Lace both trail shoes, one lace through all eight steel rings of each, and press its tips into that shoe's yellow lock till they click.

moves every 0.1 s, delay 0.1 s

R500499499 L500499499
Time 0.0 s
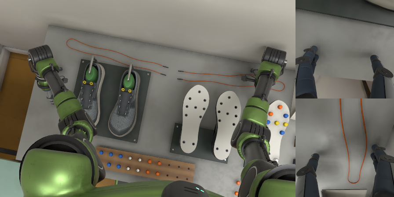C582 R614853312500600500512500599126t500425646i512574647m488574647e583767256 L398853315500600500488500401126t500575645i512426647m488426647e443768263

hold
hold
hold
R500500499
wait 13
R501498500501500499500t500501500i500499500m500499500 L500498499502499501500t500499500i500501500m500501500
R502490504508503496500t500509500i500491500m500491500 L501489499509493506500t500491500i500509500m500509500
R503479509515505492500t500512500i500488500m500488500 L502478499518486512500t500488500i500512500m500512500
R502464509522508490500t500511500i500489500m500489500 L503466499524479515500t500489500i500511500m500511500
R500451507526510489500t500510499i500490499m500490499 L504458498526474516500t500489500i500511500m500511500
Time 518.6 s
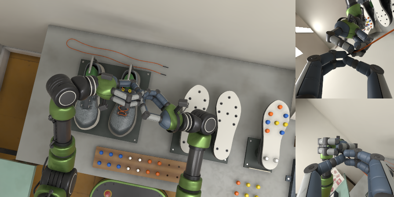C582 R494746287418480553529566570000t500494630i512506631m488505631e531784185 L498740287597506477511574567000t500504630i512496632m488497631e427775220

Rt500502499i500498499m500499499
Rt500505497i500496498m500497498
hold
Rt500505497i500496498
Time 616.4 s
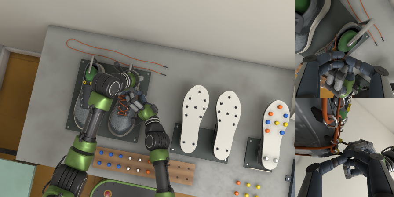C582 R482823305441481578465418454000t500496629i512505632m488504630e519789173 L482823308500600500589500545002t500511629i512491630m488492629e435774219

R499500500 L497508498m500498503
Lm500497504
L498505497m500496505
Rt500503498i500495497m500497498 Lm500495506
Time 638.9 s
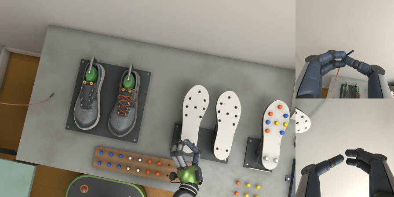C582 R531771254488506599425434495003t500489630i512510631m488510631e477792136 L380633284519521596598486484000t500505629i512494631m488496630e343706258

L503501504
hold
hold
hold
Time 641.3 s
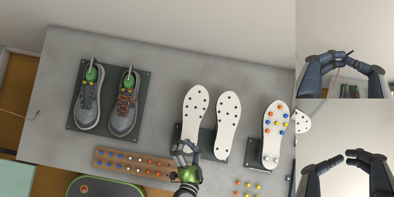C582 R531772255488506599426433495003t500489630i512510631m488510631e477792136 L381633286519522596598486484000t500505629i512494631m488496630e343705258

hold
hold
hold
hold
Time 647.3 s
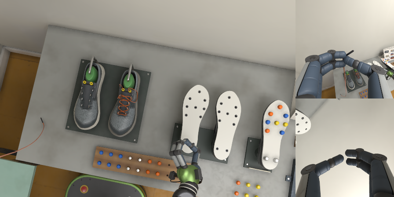C582 R530773255485507599425434494003t500489630i512510631m488510631e477792136 L407633237545526585585516450000t500505629i512494631m488496630e338674252

R492505503498496498500 L514484501487512494500
R491506504498495498500 L516515500488515495500
R489507504498495498500 L514548502491515497500
R488507505498494498500 L509565506493513497500
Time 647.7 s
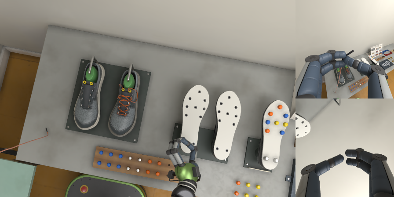C582 R527775257480510598424436491003t500489630i512510631m488510631e478792136 L412634238559535573577503436000t500505629i512494631m488496630e344681257

R487508505497494498500 L503572515491509497500
R486508505497493497500 L499572523488506496500
R485509505497493497500 L495569532483504495500
R485510505497492497500 L494567537481502494500
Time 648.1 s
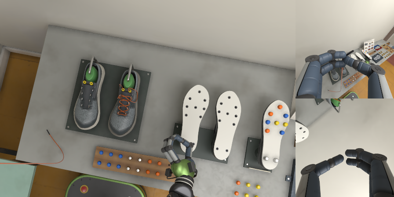C582 R522778259473514595423438487003t500489630i512510631m488510631e479792137 L412659245567540562571491430000t500505629i512494631m488496630e349714259

R484511506497492497500 L494568536479501494500
R483511507497491497500 L495570532478500494500
R482511508496491497500 L497573525478500495500
R482511507496491497500 L499575518478500495500
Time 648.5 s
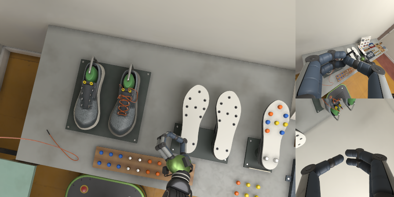C582 R516782262465519592422440482003t500489630i512510631m488510631e481792138 L410683257571549550568467435000t500505629i512494631m488496630e355747249

R482511507496491496500 L502576511479500496500
R482512507497491496500 L504577504479500496500
R482511508497491496500 L506577497479500497500
R482511508496491497500 L507577491479501498500
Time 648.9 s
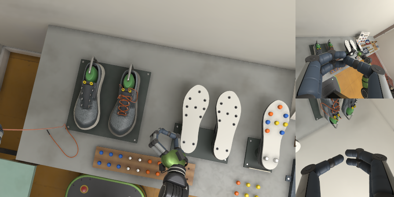C582 R509786264456524587422443476003t500489630i512510631m488510631e483793140 L411710260575556537566448445000t500505629i512494631m488496630e363772230

R482511508496491497500 L510575485480501498500
R482511508496491497500 L512575481481501499500
R482512508496491496500 L516574482484499502500
R482511508496491496500 L519573485487498505500
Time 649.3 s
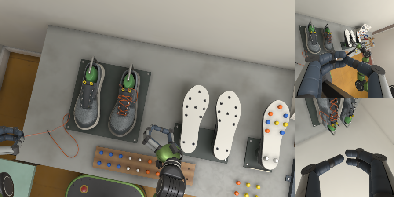C582 R503791267448530580422445471003t500489630i512510631m488510631e485793143 L415736254576561523564436458000t500505629i512494631m488496630e372787205

R481512508496491496500 L523573492491496508500
R481512508496491497500 L526572498494495511500
R481511508497491497500 L529572504497495513500
R482511508497491497500 L530570508500494516500
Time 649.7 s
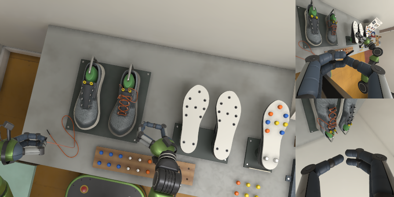C582 R496795270442536573423446465003t500489630i512510631m488510631e487794146 L424762253568571520573440467000t500505629i512494631m488496630e379793186

R481511508496491496500 L533569511503495518500
R481511508496491496500 L535567512507496521500
R481511508496491496500 L537563514511499525500
R481512508496491497500 L538559515515501528500
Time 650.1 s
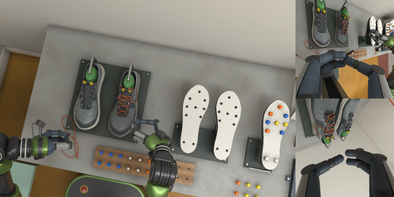C582 R489799273436542564425448459003t500489630i512510631m488510631e489794151 L435786258548583527586461468000t500505629i512494631m488496630e381794177

R481511509496491497500 L536553518518503529500
R481512509497491497500 L533549521519504530500
R481511509497492497500 L527545524519504530500
R481512509497493497500 L520543527519504530500
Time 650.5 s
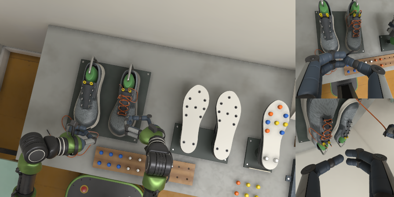C582 R482804276431547556428449453003t500489630i512510631m488510631e490794156 L446805265518589543592500460000t500505629i512494631m488496630e384793179

R481512509498494497500 L509541529518503528500
R481512509498495498500 L497539529515501526500
R481511509499496498500 L482532524509497519500
R482510509499497499500 L469524519503494512500
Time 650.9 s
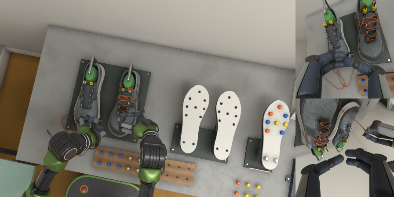C582 R476808279429550550429450450003t500489630i512510631m488510631e490793160 L445818275492582557585536462000t500505629i512494631m488496630e388793182

R483510509499498499500 L460519514499493506500
R485510509499498499500 L459516512497495503500
R486509508 L462516512496501503500
R487508507 L467516514495508505500
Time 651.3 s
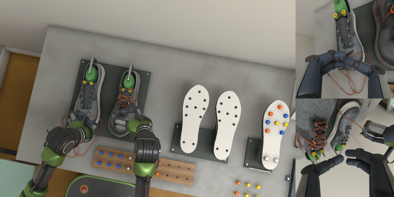C582 R471812282429551547430450449003t500489630i512510631m488510631e490793163 L432825280484582555585540466000t500505629i512494631m488496630e386793182

R488508506 L472517516494516506500
R489507507 L476517517493520506500
R490507506 L481517516494521505500
R491506505 L485516515495519505500
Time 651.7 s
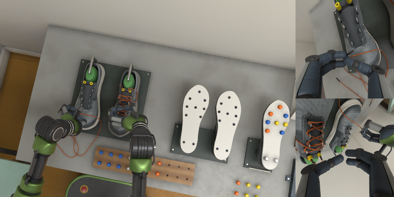C582 R467815285429552547430450449003t500489630i512510631m488510631e489793165 L423831285489585551573542446000t500505629i512494631m488496630e386792187

R494503503 L491511509496513503500
hold
hold
hold
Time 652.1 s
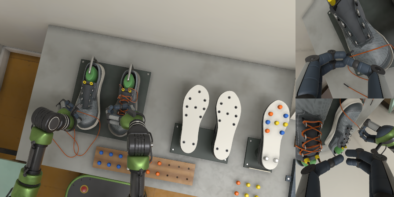C582 R465816286429552547430450449003t500489630i512510631m488510631e489793165 L421834288493587549565541436000t500505629i512494631m488496630e386792190

hold
L500499500
hold
R501500499
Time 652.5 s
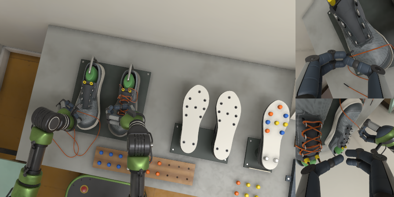C582 R465816286429552547430450449003t500489630i512510631m488510631e489793165 L421834288492587549565541437000t500505629i512494631m488496630e387792191

hold
hold
hold
R497501500 L500505503500502501500
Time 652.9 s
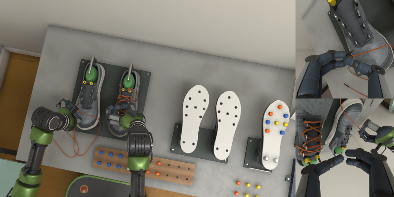C582 R465816286429552547430450449003t500489630i512510631m488510631e489793165 L421834288492587549565541437000t500505629i512494631m488496630e387792191

R495502502 L499511506500503501500
R493503504 L500514508499503501500
R494503504 L501513507
R496503502 L502508504500501500500
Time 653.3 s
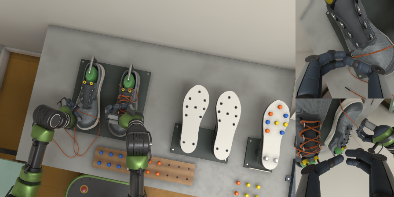C582 R464817287429552547430450449003t500489630i512510631m488510631e489792166 L421838291493587549563542434000t500505629i512494631m488496630e387791193

L501504501
hold
hold
hold
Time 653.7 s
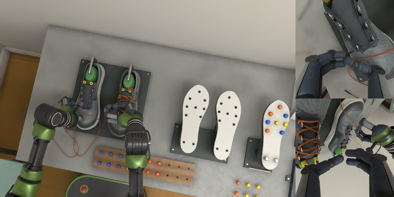C582 R463817287429552547430450449003t500489630i512510631m488510631e489792166 L421839291493587549563542434000t500505629i512494631m488496630e387791193

hold
hold
hold
L499499500
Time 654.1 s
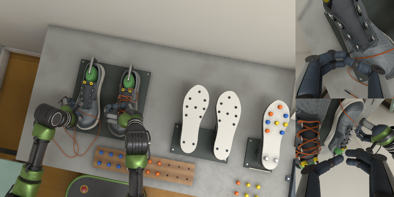C582 R463818287429552547430450449003t500489630i512510631m488510631e489792166 L421839291493587549563542434000t500505629i512494631m488496630e387791193

hold
hold
hold
L501498501500505502500
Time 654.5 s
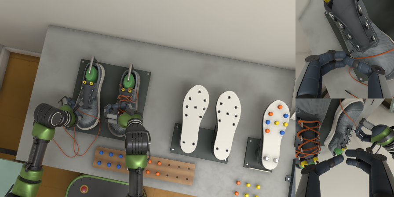C582 R463817287429552547430450449003t500489630i512510631m488510631e489792166 L421839291493587549563542434000t500505629i512494631m488496630e387791193

L502498503499510504500
L505498503
L507499500
L508499498
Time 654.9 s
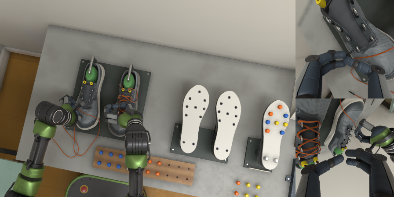C582 R463818287429552547430450449003t500489630i512510631m488510631e489792166 L422839292495587549555543429000t500505629i512494631m488496630e388790196

L507499497500501500500
hold
hold
hold
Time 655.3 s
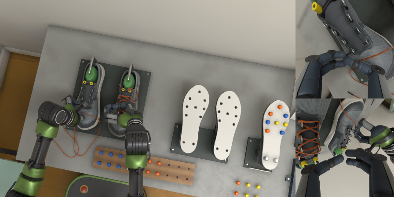C582 R463817287429552547430450449003t500489630i512510631m488510631e489792166 L424839292495587549555543428000t500505629i512494631m488496630e389790196

hold
hold
hold
hold
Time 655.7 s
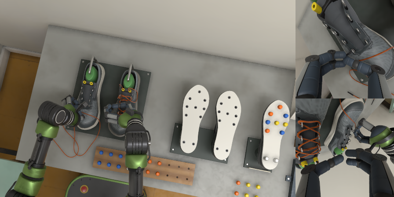C582 R463818287429552547430450449003t500489630i512510631m488510631e489792166 L424839292495587549555543428000t500505629i512494631m488496630e389790196

hold
hold
hold
hold
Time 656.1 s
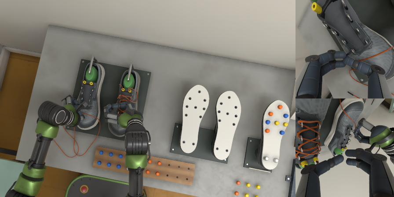C582 R463817287429552547430450449003t500489630i512510631m488510631e489792166 L424839292495587549555543428000t500505629i512494631m488496630e389790196

hold
hold
hold
hold
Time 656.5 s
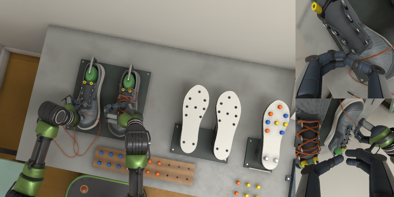C582 R463817287429552547430450449003t500489630i512510631m488510631e489792166 L424839292495587549555543428000t500505629i512494631m488496630e389790196

hold
hold
hold
hold
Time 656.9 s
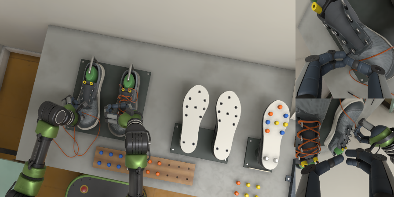C582 R463817287429552547430450449003t500489630i512510631m488510631e489792166 L424839292495587549555543428000t500505629i512494631m488496630e389790196

hold
hold
L502499499500502498500
L504500499500504497500
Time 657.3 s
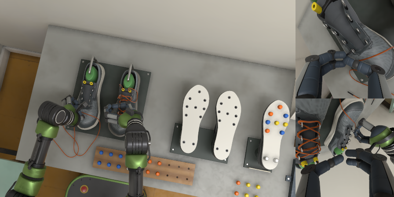C582 R463817287429552547430450449003t500489630i512510631m488510631e489792166 L424839292496587549554543428000t500505629i512494631m488496630e389790196

L505500499500506495500
L506500499499507494500
L505500499499507494500
L505499499499507494500
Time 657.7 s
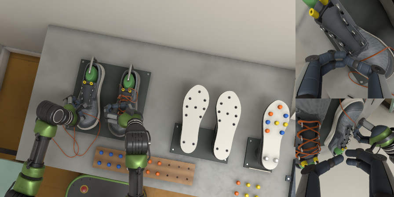C582 R463817287429552547430450449003t500489630i512510631m488510631e489792166 L426839292505588548551539424000t500505629i512494631m488496630e388790196

L504499499500505496500
L502499499
Lt500499499i500502499m500500499
Lt500503500i500499499m500497500
